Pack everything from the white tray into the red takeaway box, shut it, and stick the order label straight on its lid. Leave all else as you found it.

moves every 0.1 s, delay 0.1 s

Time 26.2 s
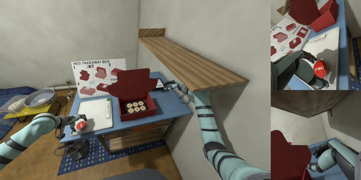C543 R554598369410542511512500599026t513520605i518558606m504558605e590611273 L416637316500600500456500410067t513500605i517421605m504420605e378589228 E489536

L500503499
L500503499
hold
hold
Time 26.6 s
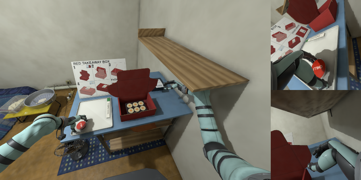C543 R554598369410542511512500599026t513520605i518558606m503558605e590611273 L416639316500600500456500410069t513501604i517420606m503420605e378590227 E489536

L500499499
hold
Lt500496500i500502500m500503500
Lt500493500i500504500m500505500
Li500504500m500505500
Lt500494500i500504500m500505500
Lt500494500i500504500m500505500
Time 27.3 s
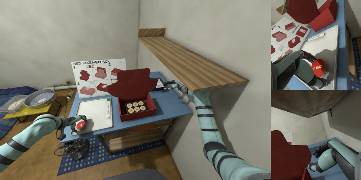C543 R554598369410542511512500599026t513520605i518558606m503558605e590611273 L416639316500600500456500410060t513496604i517423606m504424605e378591227 E489536

Lt500494500i500504500m500505500
Lt500495500i500504500m500505500
Lt500500501i500504500m500505500
Lt500498500i501500500m500501500
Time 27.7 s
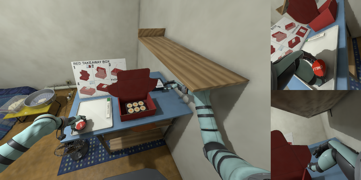C543 R554598369410542511512500599026t513520605i518558606m504558605e590611273 L416639316500600500456500410050t513491604i517428605m504429605e378591227 E489536

Lt500492500i500502500m500501500
Lt501485499i500505500m500502500
Lt501485498i500508500m500504499
Li500509500m500506499
hold
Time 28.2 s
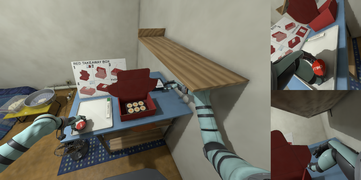C543 R554598369410542511512500599026t513520605i518558606m504558605e590611273 L416639316500600500456500410048t513489605i518428605m503429606e378591227 E489536

L500497499
L500492499i499509499
L500485500
L500476500
